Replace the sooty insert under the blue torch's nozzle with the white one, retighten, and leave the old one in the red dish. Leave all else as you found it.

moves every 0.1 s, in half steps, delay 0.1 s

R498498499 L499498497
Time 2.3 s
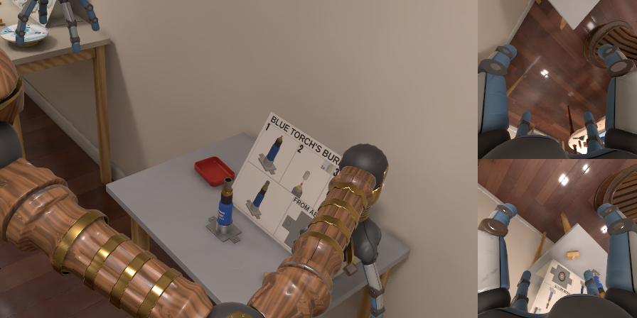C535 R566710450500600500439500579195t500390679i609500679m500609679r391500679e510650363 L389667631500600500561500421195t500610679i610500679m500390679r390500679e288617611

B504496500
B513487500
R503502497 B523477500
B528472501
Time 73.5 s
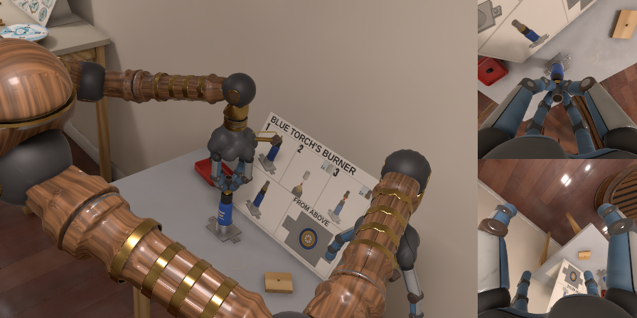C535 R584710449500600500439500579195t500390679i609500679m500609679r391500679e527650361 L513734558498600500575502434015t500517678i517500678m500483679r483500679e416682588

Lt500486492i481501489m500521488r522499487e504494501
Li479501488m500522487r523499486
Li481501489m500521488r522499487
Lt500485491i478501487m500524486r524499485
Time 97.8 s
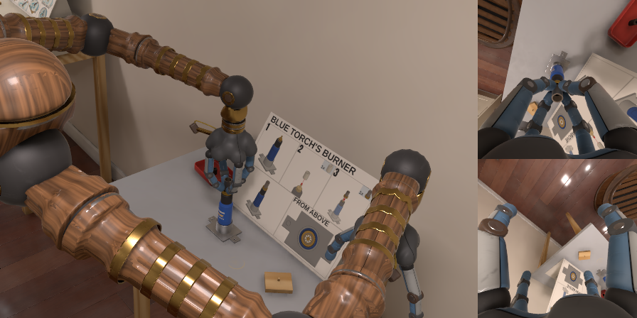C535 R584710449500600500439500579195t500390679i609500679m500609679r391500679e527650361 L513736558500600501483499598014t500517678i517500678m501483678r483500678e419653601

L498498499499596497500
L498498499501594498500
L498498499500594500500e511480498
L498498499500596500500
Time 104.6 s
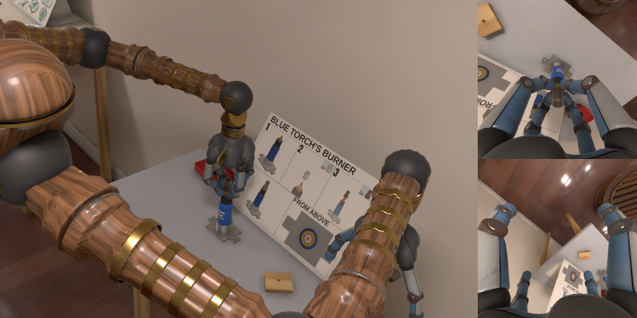C535 R584710449500600500439500579195t500390679i609500679m500609679r391500679e527650361 L513739558500600500407500464021t500520678i520500678m500480678r479500678e417661599

L499498502500592500500
L499496502500574500500
L499496502498550499500
L499496502498536499500e506488500
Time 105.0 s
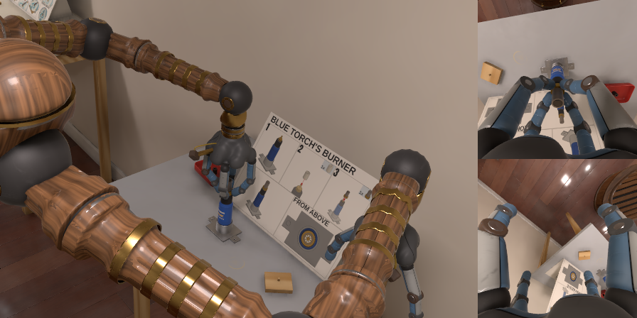C535 R584710449500600500439500579195t500390679i609500679m500609679r391500679e527650361 L513739558500600500405500532021t500521678i520500678m500480678r479500678e418656601

L499496502501532498500
L499496502501530498500
L499496502500530500500
L499496502500530500500
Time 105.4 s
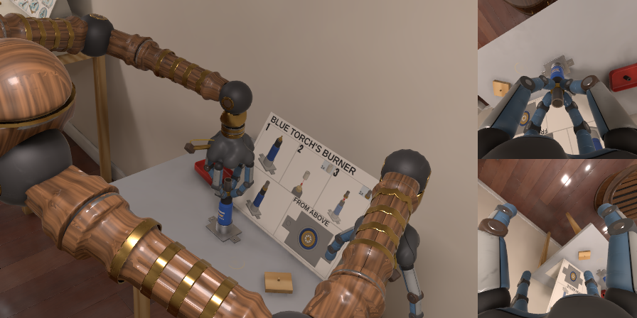C535 R584710449500600500439500579195t500390679i609500679m500609679r391500679e527650361 L513739558500600500416500555021t500520678i520500678m501480678r479500678e419654601

L499496502501532498500
L499496502501532498500e506488500
L499496502500530500500
L499496502500530500500
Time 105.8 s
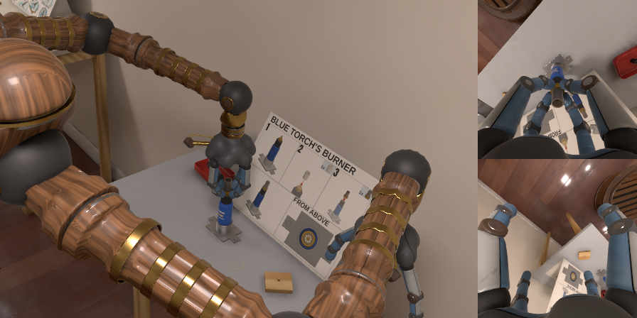C535 R584710449500600500439500579195t500390679i609500679m500609679r391500679e527650361 L513739558500600500432500573021t500520678i520500678m500479678r479500678e419652601

L500496500499532497500
L499496502499532497500
L499496502500532500500t501476484i467501477m502533477r535497476
L500496500500532500500e509490497
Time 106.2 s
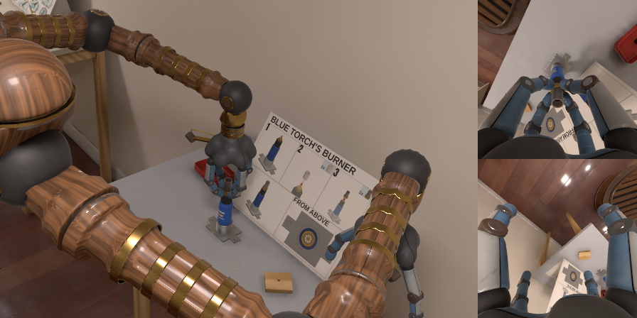C535 R584710449500600500439500579195t500390679i609500679m500609679r391500679e527650361 L513739558500600500449500586021t500520678i520499678m499479678r479501678e419651602

L500496500501532498500
L500496500501532498500t501476485i467504478m504534477r535496476
L500496500500532500500
L500496500500532500500
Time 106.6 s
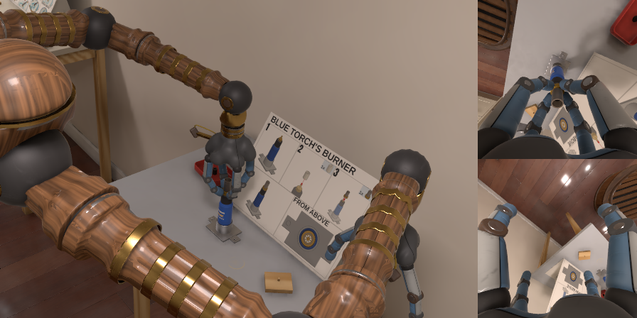C535 R584710449500600500439500579195t500390679i609500679m500609679r391500679e527650361 L513739558500600500471500596021t500520678i520498678m498479678r479501678e419650602

L500496500501532498500t501476485i467506478m506534477r535494476
L500496500501526498500e505494497
L500496500500518500500t501476485i467508477m508533477r535492476
L498498499500496500500
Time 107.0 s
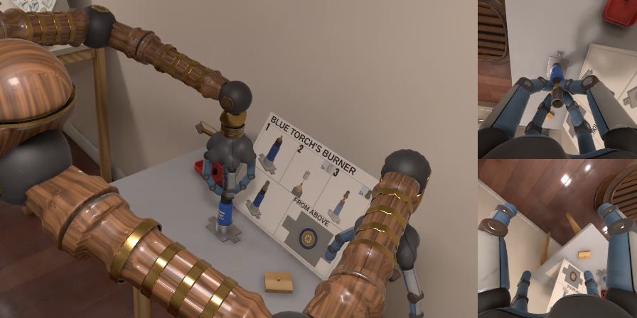C535 R584710449500600500439500579195t500390679i609500679m500609679r391500679e527650361 L513739558500600500492500600021t500520678i519496678m496479678r479503678e420648602

Li467511477m510534477r534489476
hold
hold
hold
L498498499500496500500t500484491i477504487m504523487r524496486
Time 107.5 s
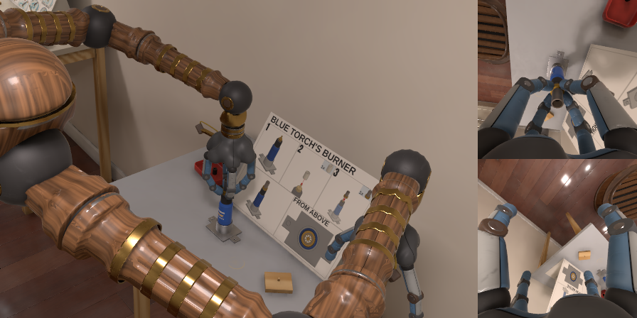C535 R584710449500600500439500579195t500390679i609500679m500609679r391500679e527650361 L513739558500600500490500599021t500520678i519496678m496479678r479502678e420649602

L498498499498490499500t500496498i494502497m502506497r506498497
L497496501t500501500i501500500m500499500r499500500
L497494501t500501500m500499500r499500500
L498482499t500502499i501500499m500499499r499500499
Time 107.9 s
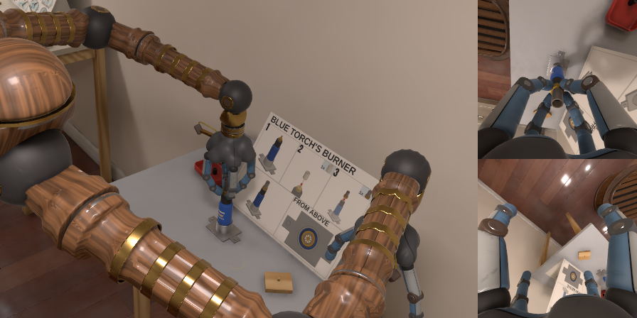C535 R584710449500600500439500579195t500390679i609500679m500609679r391500679e527650361 L513739558500600499485501599024t500521678i521496678m496478679r478502679e419649602

L496468499t500502499i501500499m500499499r498500499
L496452501t500507500i507501500m501494500r493499500
L496440501500498500500t500512501i513503501m502488501r488498501
L496430501500494500500t500516501i517503501m503483501r484498501e507464504
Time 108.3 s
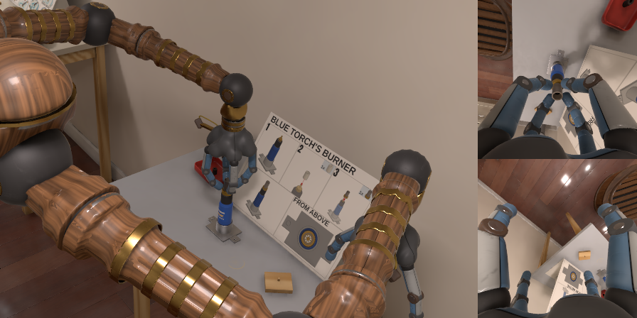C535 R584710449500600500439500579195t500390679i609500679m500609679r391500679e527650361 L513733558500600500485500599030t500525678i524496678m497475678r475502678e419646603

L494426500500488500500t500517501i519502501m502481501r482499501e506456506
L487418502500484500500t500518500i519501500m501481500r481499500
L475416504500482500500t500514500i515501500m501485500r485500500
L455426508499482502500t500508500r491500500
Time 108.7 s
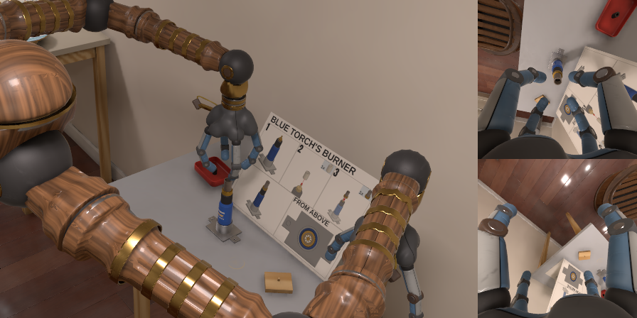C535 R584710449500600500439500579195t500390679i609500679m500609679r391500679e527650361 L512717558501600500477500597073t500547679i545499679m499454679r454500679e418638606

L436442514499482502500r496500500
L423460516499484502500m500499500e446480530
L419478515499484502500i501500500e442486529
L430490514497486501500
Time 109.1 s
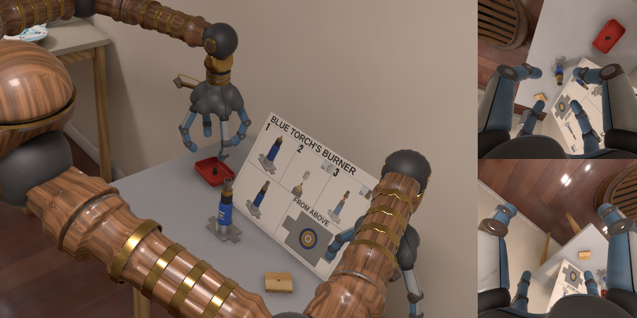C535 R584710449500600500439500579195t500390679i609500679m500609679r391500679e527650361 L498703561501600501463500593090t500555679i554500679m500445679r446500679e404631614

L444494511497490501500
L458496507499492502500
L471498505
L484500503499498502500
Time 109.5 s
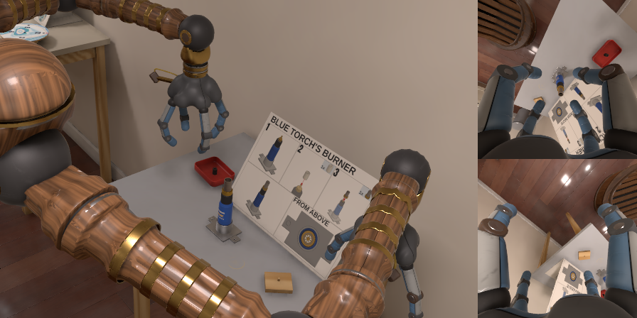C535 R584710449500600500439500579195t500390679i609500679m500609679r391500679e527650361 L487702563501600500456500590090t500555679i555500679m500445679r445500679e396631617

hold
hold
hold
L496498501
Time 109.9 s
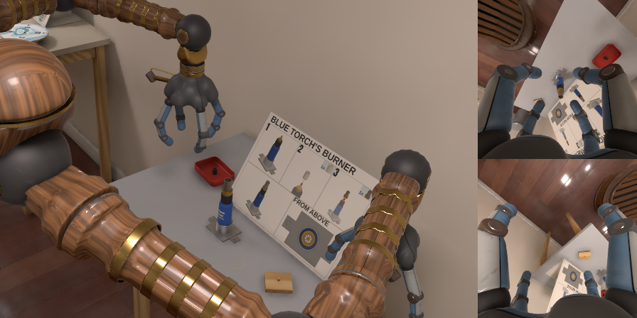C535 R584710449500600500439500579195t500390679i609500679m500609679r391500679e527650361 L486702563500600500455500590090t500555679i555500679m500445679r445500679e396632617

L494498500
hold
hold
hold
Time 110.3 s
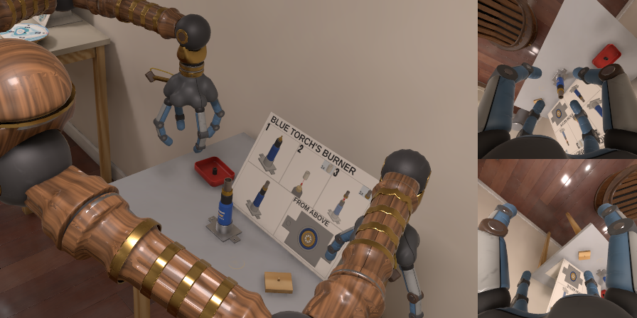C535 R584710449500600500439500579195t500390679i609500679m500609679r391500679e527650361 L485702563500600500455500590090t500555679i555500679m500445679r445500679e395632617

hold
L496498501
hold
hold
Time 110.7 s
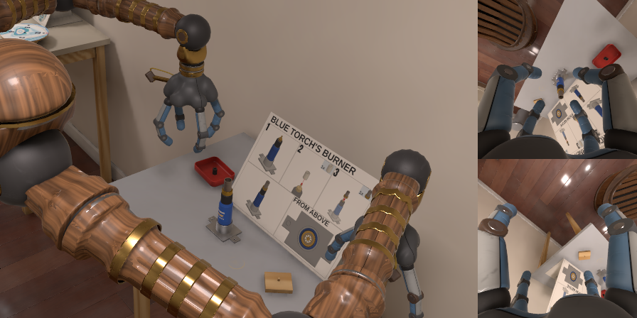C535 R584710449500600500439500579195t500390679i609500679m500609679r391500679e527650361 L485702563500600500455500590090t500555679i555500679m500445679r445500679e395632617

hold
hold
hold
hold
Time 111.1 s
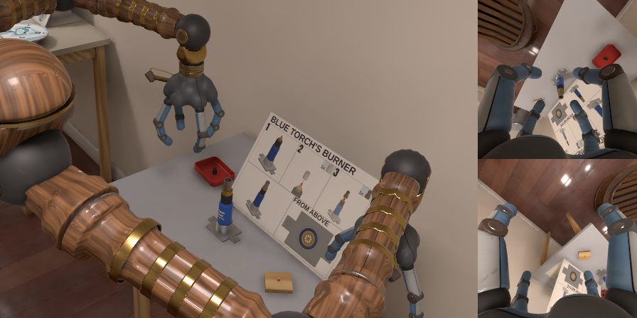C535 R584710449500600500439500579195t500390679i609500679m500609679r391500679e527650361 L485702563500600500455500590090t500555679i555500679m500445679r445500679e395632617

done
